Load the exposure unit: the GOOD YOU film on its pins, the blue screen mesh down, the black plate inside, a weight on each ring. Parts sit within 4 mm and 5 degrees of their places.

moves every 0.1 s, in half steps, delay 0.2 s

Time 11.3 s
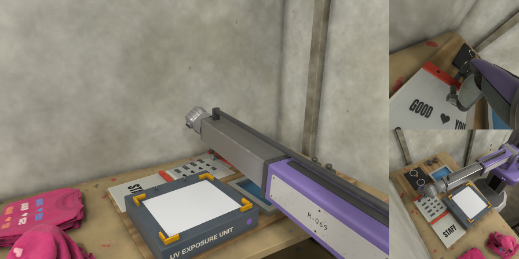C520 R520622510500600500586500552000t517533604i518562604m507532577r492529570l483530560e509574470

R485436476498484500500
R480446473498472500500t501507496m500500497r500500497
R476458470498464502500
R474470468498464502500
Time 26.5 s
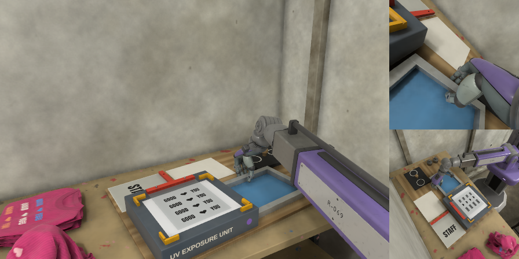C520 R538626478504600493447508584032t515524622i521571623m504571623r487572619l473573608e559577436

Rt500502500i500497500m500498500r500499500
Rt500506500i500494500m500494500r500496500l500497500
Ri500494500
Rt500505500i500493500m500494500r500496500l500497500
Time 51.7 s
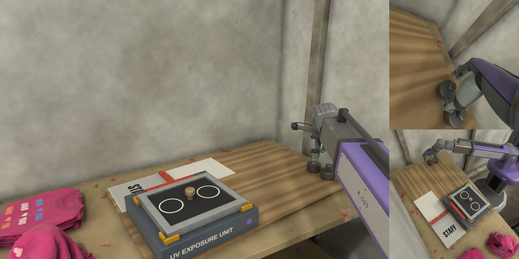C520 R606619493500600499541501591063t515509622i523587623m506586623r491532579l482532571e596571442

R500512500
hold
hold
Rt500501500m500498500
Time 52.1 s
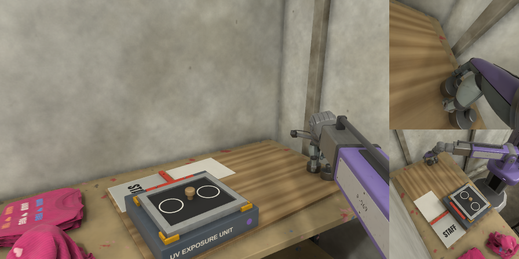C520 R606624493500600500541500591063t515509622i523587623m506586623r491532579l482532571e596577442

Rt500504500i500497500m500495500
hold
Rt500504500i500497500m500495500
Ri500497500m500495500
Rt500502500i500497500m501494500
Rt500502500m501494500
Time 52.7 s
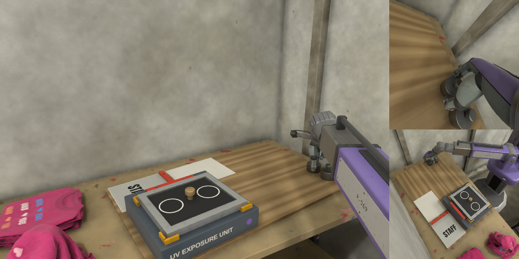C520 R606624493500600500541500591054t515513622i523583623m506581623r491532579l482532571e596577442

R500500498t500503500i500498500m500494500
Rt500503500i500498500m500499500
Rt500498500i500498500
Ri500497500
hold
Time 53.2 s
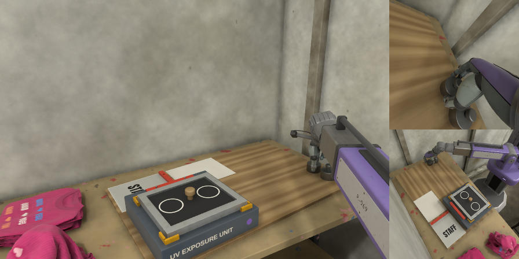C520 R606624493500600500541500591048t515515622i523580623m506576624r491532579l482532571e596577441

Ri500498500
Ri500495500
Ri500494500
Ri500493500
Rt500504500i500496500m500497499
Rt501513498i500492499m500492498r500499496l501500498
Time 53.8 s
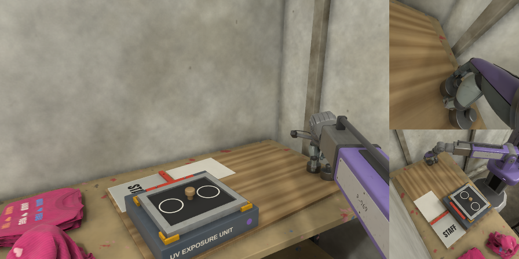C520 R606625493500600500541500591048t515513622i523575623m507576623r491532579l482532571e596577441

Rt501523496i499488498m499488497l501499496
Rt502525494i499486497m499488496r500499496l502499496
R500496500t502525494i498484497m499486496r500499496l502499496
R500490500t502526493r500499496l502500496
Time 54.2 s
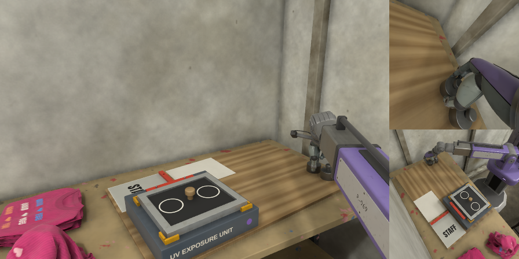C520 R606625493500600500541500591043t515515622i524572623m506573623r491531576l482531568e596577441

R498480498i498484497r500499496l501499496
R493462493t502527493m500487496r500499496l501499496
R484446487r500499496l501500496
R463434476502498500500
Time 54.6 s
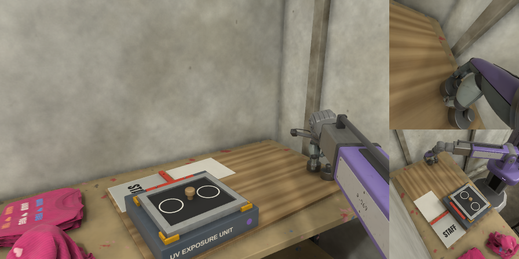C520 R606622493500600500541501591042t515515622i524572623m506572623r492530572l483530563e596576441

R441430463502496500500r500499496
R424436452500496500500r500499496l500500498
R417446447498496500500
R413456445498494500500r500500496l500501499
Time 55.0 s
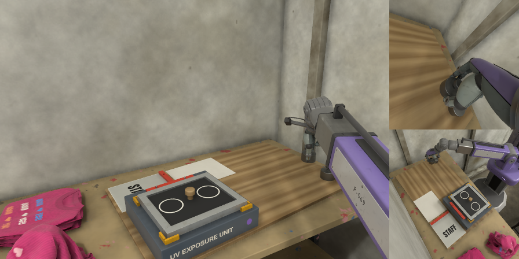C520 R596609487500600501540499592042t515515622i524572623m506572623r492529568l484530559e590566436

R411460442500492500500
R408466442
R408468442500494502500
R406470440498492502500
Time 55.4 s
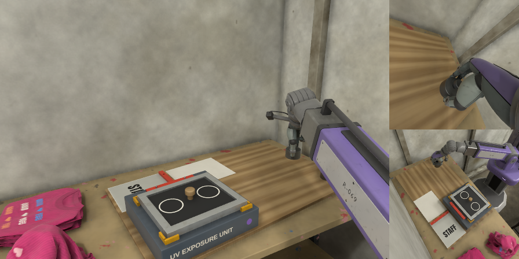C520 R580602477501600500536499593042t515515622i524572623m506572623r492528566l483531557e575558426

R408472440498492502500
R406476442500494502500
R406478442500494502500
R406478440498494500500
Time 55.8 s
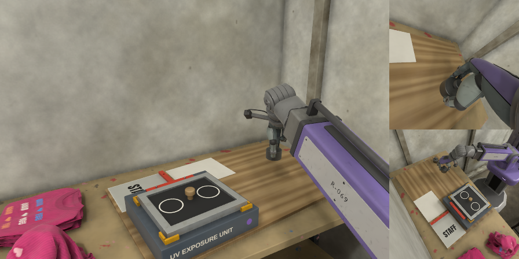C520 R560596465501600500532500595042t515515622i524572623m506572623r492529565l483531557e560554414

R408478440498494500500
R408482442500494502500
R406482442500492502500
R406484442498492502500
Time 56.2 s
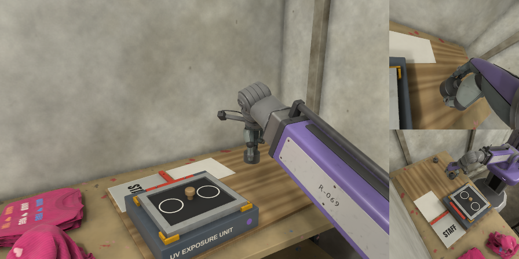C520 R539592452501600500528499596042t515515622i524572623m506572623r492529565l483531557e545551403

R406486442498494502500
R406488440500494502500
R408490440500494502500t504527493r500500497
R406494442498492502500
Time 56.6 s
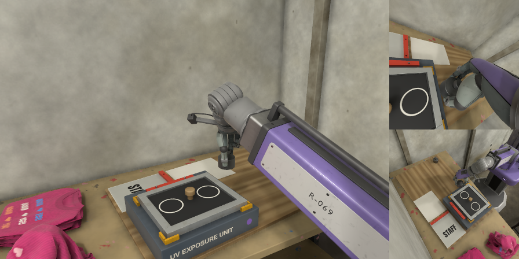C520 R516589438500600501523499597042t515515622i524572623m506572623r492529565l483531557e529549393

R406498442
R408506442498494502500
R410514442
R421526450500496502500
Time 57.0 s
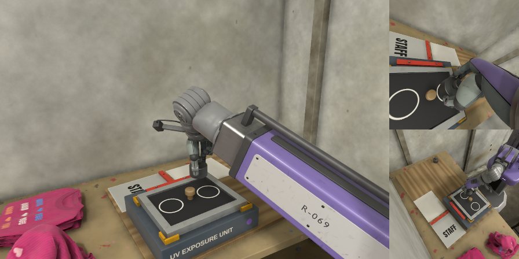C520 R496589426500600500519500598042t516515622i524572623m506572623r492528564l483531556e514548384

R439536461
R463540476t501527493
R483534489
R496518497
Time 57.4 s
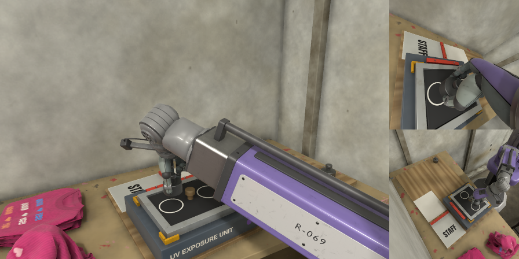C520 R480596416500600501516499599042t517515622i524572623m506572623r492528564l483531556e500553376

hold
R504496501500500500500
hold
hold
R506504501
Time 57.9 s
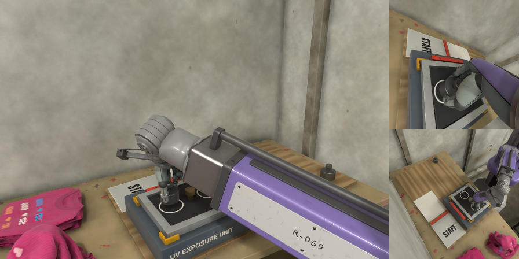C520 R478600415500600500516500599042t516515622i524572623m506572623r492528564l483531556e498557375

R506514501
R506518501
R504516501
hold
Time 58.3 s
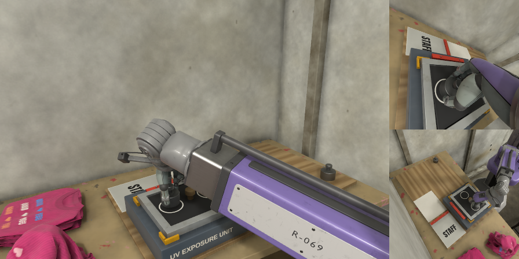C520 R479603416500600500516500599042t516515622i524572623m506572623r492528564l483531556e498559375

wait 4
R504496501
hold
R504496501
hold
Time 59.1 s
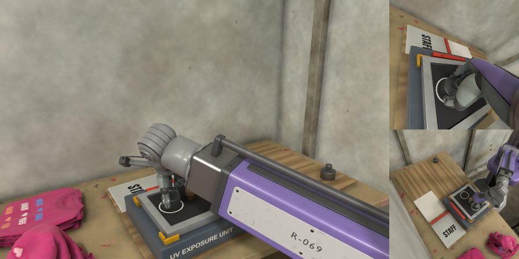C520 R479605416500600500516500599042t516515622i524572623m506572623r492528564l483531556e499561375

hold
R502498500t500514498i499492499m500494499r500500499
R502496500t501500500i500501500m500499500r500500501l501500500
Rt500499500m500501500r499500500l500500499
R504494501r500500499l499500500
R504492501t500499500i500501500r500500499l500500501
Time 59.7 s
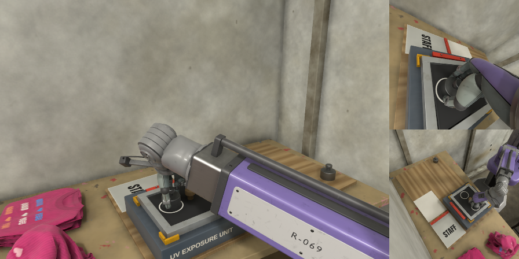C520 R479605416500600500516500599043t516515622i524572623m506573623r492528564l483531556e499561375

R502488500m500501500l500500501
R502470500t500496499i500505499m500505499r500500501
R508450503t500494499i499510499m500509499r500501505l500499505
R530440517t499493500i499512500m500511500r500501505l500500509
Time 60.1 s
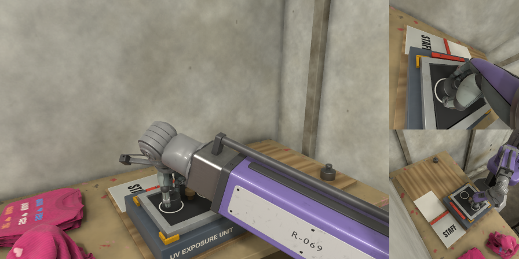C520 R479603416500600500516500599047t516512623i524574623m506574623r492528564l483531556e499560375

R556442533t499497500l500501510
R578458544t499500500r499502508l500501507
R589474552t500503500l500501504
R590488558r499501506
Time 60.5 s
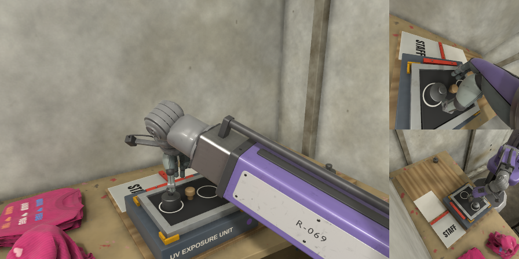C520 R483593418500600500516500599064t515506622i524585623m506584623r492529569l482531562e504551378

R590496560r500501503l500501502
R590502560l500501503
R592504560l500501503
R590506558
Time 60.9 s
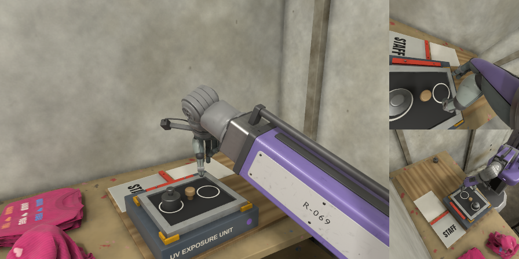C520 R504589431500600500516500599063t515508622i523587623m506586623r491531577l482532568e519548387

R590508558
R591510556
R593510554
R594510550
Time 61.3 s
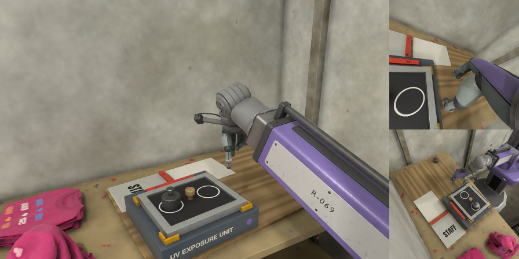C520 R523590443500600500516500599063t515509622i523587623m506586623r492532578l482533570e535550396

R594512546
R596514545
R599514541
R600514537
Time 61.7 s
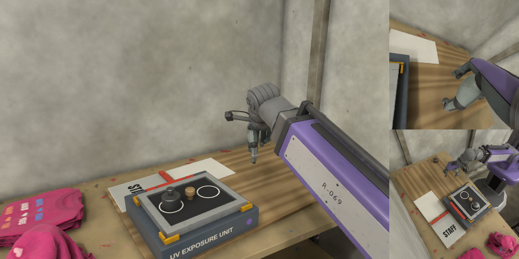C520 R543593454500600500516500599063t515509622i523587623m506586623r492532578l482533570e551552405

R600514535
R600514533
R601516531
R601518529
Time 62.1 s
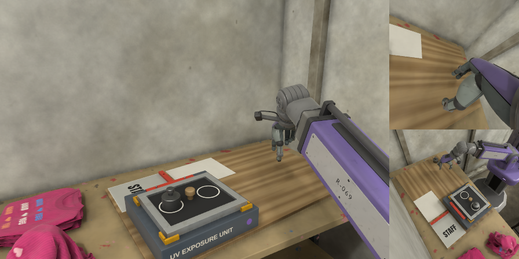C520 R565596463499600500516500599063t515509622i523587623m506586623r492532578l482533570e568555411

R601520529
R599520531
R599524531
R596526532
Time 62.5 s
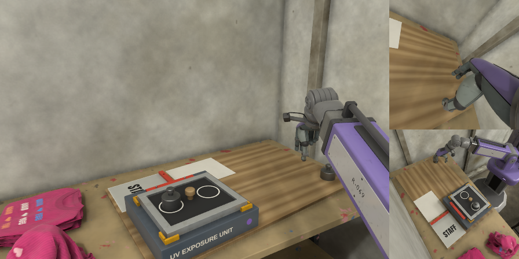C520 R584600468499600500516500599063t515509622i523587623m506586623r492532578l482533570e586558417

R588530533
R569532528
R546534519
R523520507
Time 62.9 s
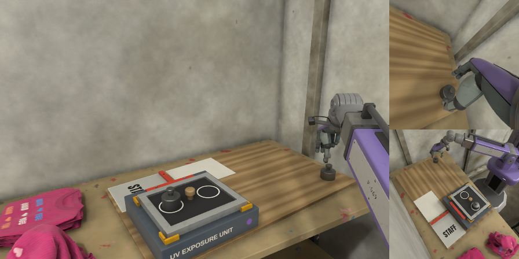C520 R607606476499600500516500599063t515509622i523587623m506586623r492532578l482533570e602562424

hold
R500498500
hold
hold
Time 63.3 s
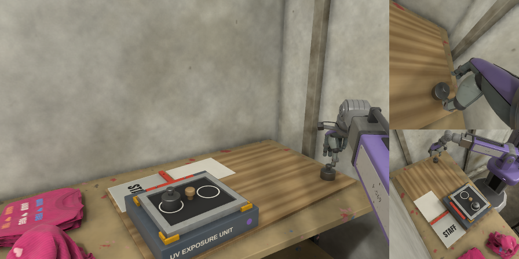C520 R613611478500600500516500599063t515509622i523587623m506586623r492532578l482533570e608566426

hold
R496498497
hold
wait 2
R498518500498500500500
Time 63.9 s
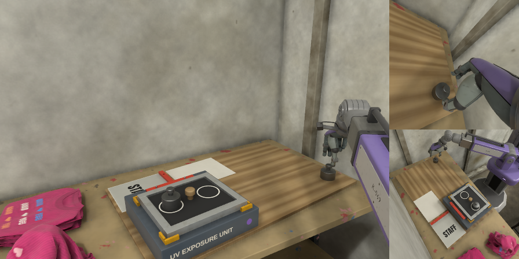C520 R613611478500600500516500599063t515509622i523587623m506586623r492532578l482533570e607566426

R496538499
R498548500
R498550498
R500542498
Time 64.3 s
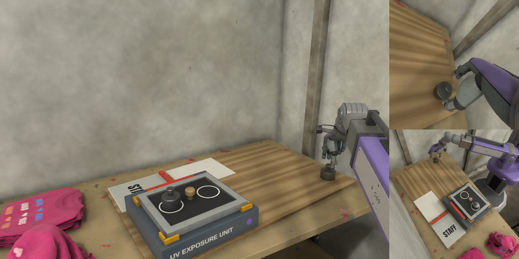C520 R613613478500600500516500599063t515509622i523587623m506586623r492532578l482533570e607569426

R500530498
R500516498
hold
hold
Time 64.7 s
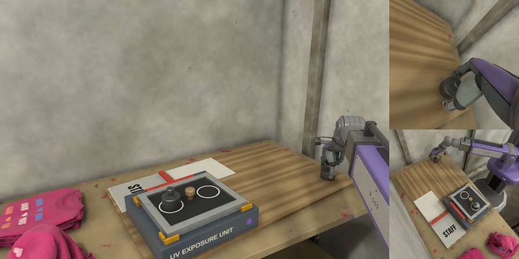C520 R613623478500600499516501599063t515509622i523587623m506586623r492532578l482533570e607577426

hold
Rt500503500m500496500
Rt500505500i500499500m500495500
Rm500495500
Ri500498500m500495500
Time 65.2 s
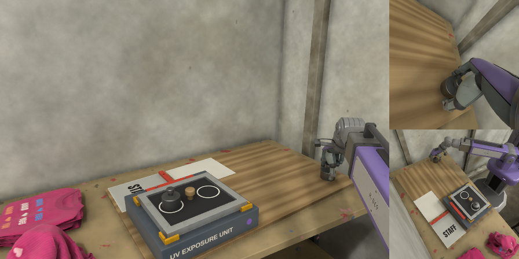C520 R613625478500600499516501599061t515510622i523587623m506584623r492532578l482533570e607577426

Rt500502500i500497500m500495500
Rm500494500
Rt500502500i500497500m500494500
Rt500502500m500497500
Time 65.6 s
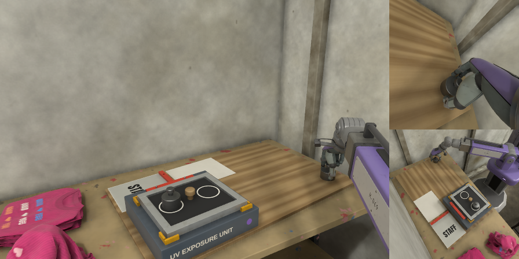C520 R613625478500600499516501599053t515514622i523585623m506579623r492532578l482533570e607577426

Rt500503500i500498500m500500499
Rt500498500i500498500
Ri500498500
Ri500498500
Ri500498500m500500501
hold
Ri500498500
hold
Ri500498500
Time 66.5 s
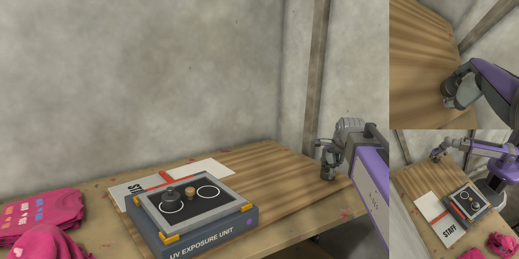C520 R613625478500600499516501599050t515513622i523578623m506577624r492532578l482533570e607577426

Ri500496500
Ri500493500
Ri500492500
Rt500506499i500496499m500496499
Rt501516497i499492498m500491497r500499496l501499498
Rt501525494i499489497m500487496l501499496
Rt502525494i499486498m500488497r500499496l502499496
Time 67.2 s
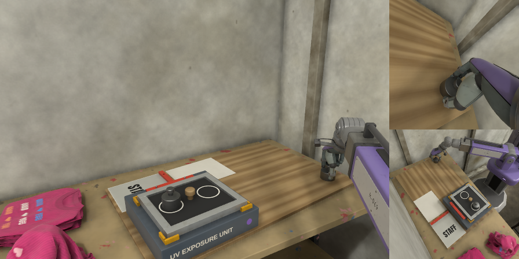C520 R613625478500600499516501599047t515513622i524573624m506577624r492532578l482533570e607577426

R500494500t502525494i499485498m500488497r500499496l502499496
R500486500r500499496l501500496
R494472497r500499496l501499496
R487454494r500499496l501499496
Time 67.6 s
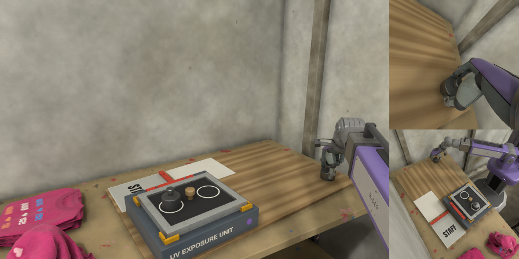C520 R613625478500600499516501599042t515516622i524573623m506573623r492530574l483531566e607577426

R468440485500502500500r500499496l501500496
R445436476500504500500
R422442468500506500500r500499496l500500498
R410450466500508500500
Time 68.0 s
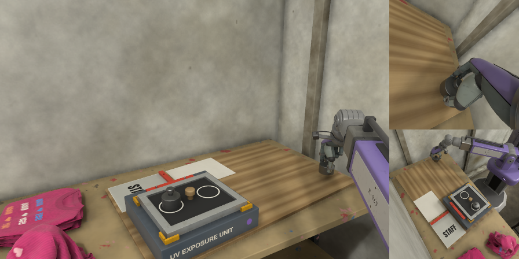C520 R609617477500600500517500599042t515515622i525572623m507573623r492529570l484530560e604570425

R400458465500508500500r500500496l500500498
R398464467500508500500
R396470466500508500500
R396474466498506502500t503525493r500500497
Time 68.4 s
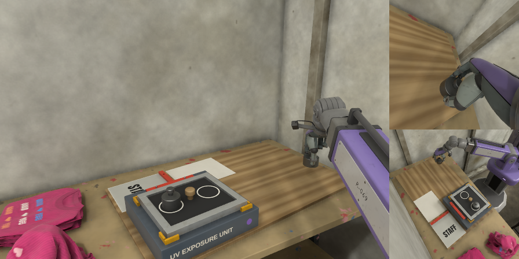C520 R593607471500600500522500598042t515515622i525572623m507573623r492528567l484530558e587563418

R396478466498506502500
R396480464500508502500
R398482463500508500500
R399484459500506500500
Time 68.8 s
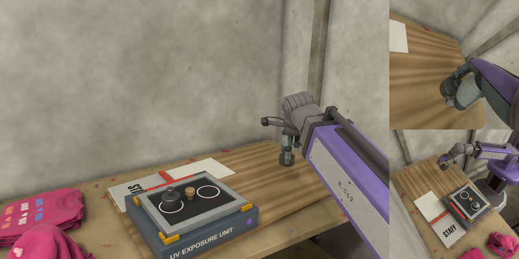C520 R568601463501600499528500596042t515516622i525573623m507573623r492528564l483531556e568559412

R400484453500506502500
R402484449500508502500
R405486445498508502500
R408488442498506502500
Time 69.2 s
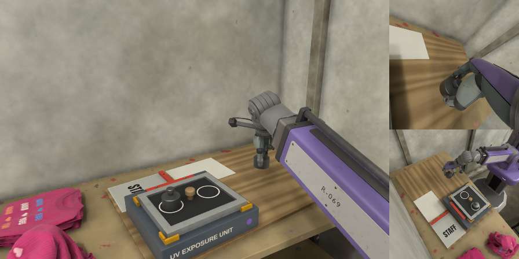C520 R545598455501600500533500594042t516516622i525573623m507573623r492528564l483531556e549557405

R410490440500506502500
R410492440500506500500
R411496442498506500500
R420502452
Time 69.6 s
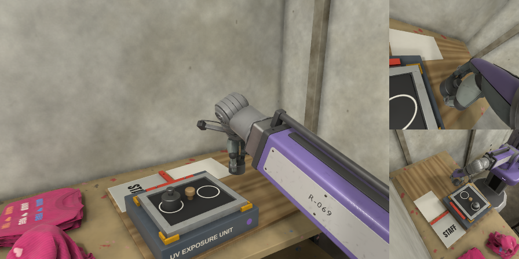C520 R525596443500600500539500592042t516516622i525573623m507573623r492528564l483531556e531555396

R437510464
R457516477
R477514489
R495506495500500502500
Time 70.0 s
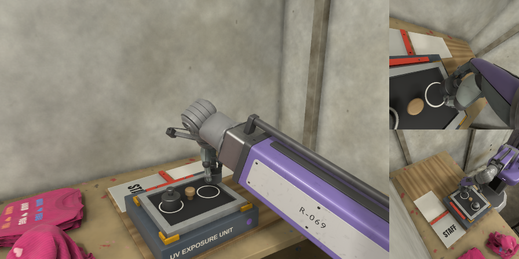C520 R507598432501600500541500591042t516516622i525573623m507573623r492528564l483531556e516556389

hold
hold
hold
hold
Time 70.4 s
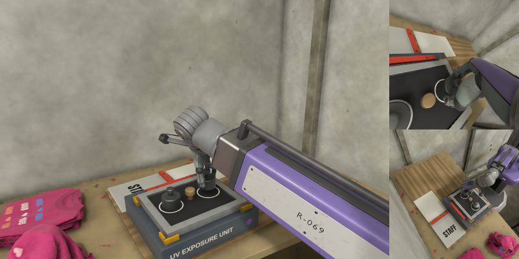C520 R504600431501600500541500591042t516516622i525573623m507573623r492528564l483531556e513558387

hold
R506494501
hold
hold
hold
